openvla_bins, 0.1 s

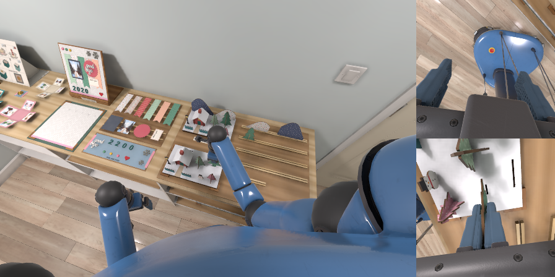R 32 106 866, -1 54 84, 29 -80 52, 7. L -285 284 701, 1 54 84, 98 -19 11, 94. Base. Camera 898, 0 -54 -84

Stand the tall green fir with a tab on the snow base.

127 129 130 129 127 129 0 128 128 128 128 128 128 255 128 128 128
